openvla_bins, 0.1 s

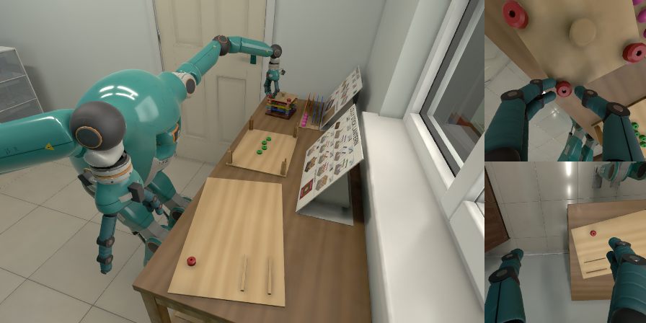R -215 141 515, -3 82 57, 31 -53 78, 126, tips 0 -75 146, 12 74 147, -12 74 147. L 169 -388 1516, -2 82 57, 50 50 -71, 28, tips 0 23 145, 12 -22 146, -12 -22 146. Base. Camera 666, 3 -82 -57

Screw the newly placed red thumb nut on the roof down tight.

128 128 128 128 128 128 255 128 128 128 128 128 128 128 128 128 128 129 129 128 112 117 57 128 128 128 128 128 128 128 128 128 128 128 128
